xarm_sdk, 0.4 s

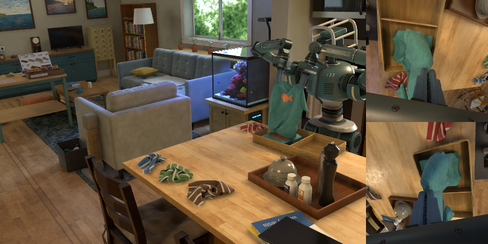R 414 -77 346, 34 10 -93, -94 -1 -34, 3. L 417 79 344, 35 -11 -93, 94 0 35, 3. Base. Camera 2038 1264 843, -54 -77 -33, -81 59 -5
right.set_servo_cartesian([413.5, -77.3, 345.9, -159.9, 5.4, -87.4])
right.set_gripper_position(23)
left.set_servo_cartesian([416.5, 78.9, 344.0, 159.5, 6.0, 87.6])
left.set_gripper_position(24)
base.move(0.0, 0.0, 0.0)

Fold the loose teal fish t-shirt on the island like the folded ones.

right.set_servo_cartesian([412.3, -76.9, 403.7, -157.6, 4.7, -87.7])
left.set_servo_cartesian([416.6, 78.9, 400.8, 157.1, 5.4, 87.7])
left.set_gripper_position(7)
